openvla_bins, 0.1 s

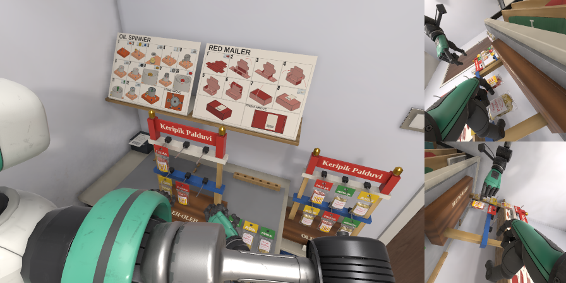R 40 239 762, 27 -34 90, -90 -41 12, 40, tips 15 9 115, 15 85 117, 6 44 74, -10 40 66, -22 39 60. L -193 215 909, 36 -43 83, -93 -24 28, 40, tips 15 -9 116, 16 -84 117, 6 -43 74, -10 -40 66, -21 -39 59. Base. Camera 841, 3 -81 -59

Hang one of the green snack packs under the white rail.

128 128 128 128 128 128 106 128 128 128 128 128 128 128 128 128 128 128 128 128 128 128 128 128 128 128 128 128 106 128 128 128 128 128 128 128 128 128 128 128 128 128 128 128 128 128 128
